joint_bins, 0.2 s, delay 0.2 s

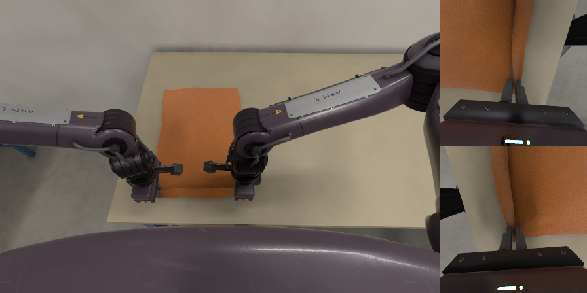R joints 89 21 -118 116 -64 -13 93, 323 -59 216, 0 1 -100, 100 0 0, 7. L joints 92 49 -125 126 -62 -17 71, 318 191 216, 0 0 -100, -100 1 0, 7. Torso joints 816. Base. Head 0 60. Camera 120 1 830, 50 0 -87, 0 -100 0

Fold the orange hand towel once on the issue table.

134 130 131 126 126 138 124 17 133 128 132 125 123 138 126 18 129 128 128 128 128 128
